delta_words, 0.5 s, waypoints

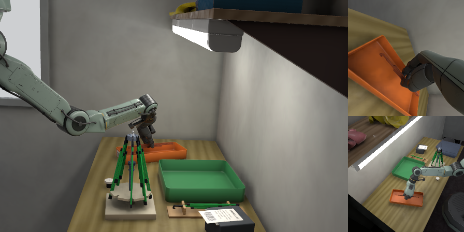R -76 566 1819, 37 91 19, -44 0 90, 1, tips 19 45 149, 31 65 150, 8 66 150, -14 52 67. Base. Camera 634, 1 23 97, 100 -6 0

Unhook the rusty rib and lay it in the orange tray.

R left 1 down 38 tipaway 0 close 1t502510497i498495498m499496498r500500500 B500500500
